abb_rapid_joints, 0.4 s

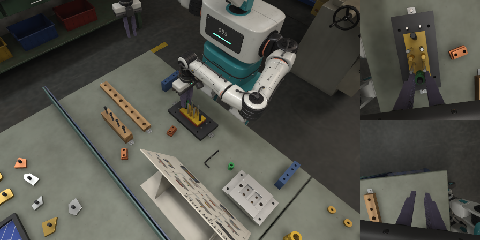R joints 98 90 -75 115 100 -110 -48, 331 -441 194, 1 0 -100, -97 26 -1, 22. L joints 87 19 -86 108 89 -94 -1, 373 23 83, 0 0 -100, 100 1 0, 23. Torso joints 361. Base. Camera 893 542 983, -39 -42 -82, -74 67 1
T_ROB_R: MoveAbsJ [97.8,89.6,-75.0,114.7,100.0,-110.1,-48.1], vmax, fine, tool0;
T_ROB_R: g_MoveTo 22.0;
T_ROB_L: MoveAbsJ [87.2,18.9,-86.0,108.1,88.7,-93.7,-0.5], vmax, fine, tool0;
T_ROB_L: g_MoveTo 23.0;
Set_torso [361.2];
Set_base [0.0,0.0,0.0];

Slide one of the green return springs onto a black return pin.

T_ROB_R: MoveAbsJ [97.8,89.6,-74.9,114.8,100.0,-110.1,-48.0], vmax, fine, tool0;
T_ROB_L: MoveAbsJ [86.2,19.0,-86.9,108.2,87.4,-92.9,-0.6], vmax, fine, tool0;
T_ROB_L: g_MoveTo 0.4;
